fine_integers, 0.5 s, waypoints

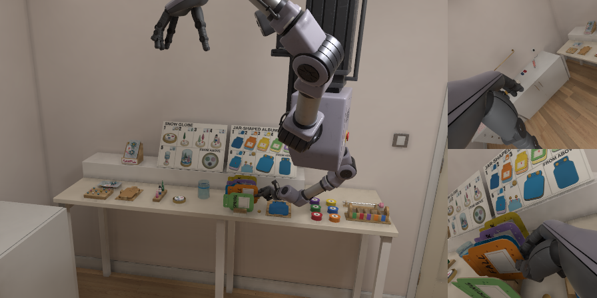R 360 -466 949, 88 12 -46, 14 -99 1, 0, tips 15 43 122, 21 54 124, 5 53 123, -12 42 56, -28 39 51. L 293 483 1753, 0 0 -100, -100 0 0, 96, tips 15 12 123, 26 -105 124, 5 -106 125, -16 -106 122, -40 -102 103. Base. Camera -166 1358 1783, 35 -89 -29, -93 -37 2
36009,-46639,94891,-26269,-1877,-15920,0,1489,4262,12238,2106,5393,12386,500,5330,12293,-1171,4224,5603,-2754,3925,5145,29318,48349,175318,22214,-22214,8,9600,1500,1197,12309,2592,-10543,12444,500,-10619,12530,-1612,-10638,12166,-3973,-10203,10318,0,0,0

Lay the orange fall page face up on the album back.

28931,-46710,100665,-24341,2941,-17290,0,1910,6965,10830,2004,4201,11827,500,4287,11683,-1171,4320,5608,-2753,4021,5051,29313,48351,175308,22215,-22214,-1,9600,1500,1194,12310,2592,-10540,12445,500,-10616,12531,-1612,-10637,12167,-3972,-10202,10319,-3,-3,4
